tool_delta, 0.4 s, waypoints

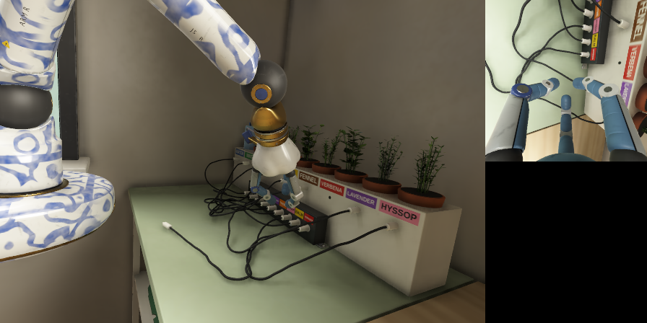R 97 167 567, 27 85 45, 96 -28 -4, 26, tips 0 -21 147, 18 10 146, -18 11 146. Base. Camera 321, 1 17 99, 100 -8 0

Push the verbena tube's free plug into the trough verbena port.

R541407508534512446500t500500500i500500500m500500500 B500500500
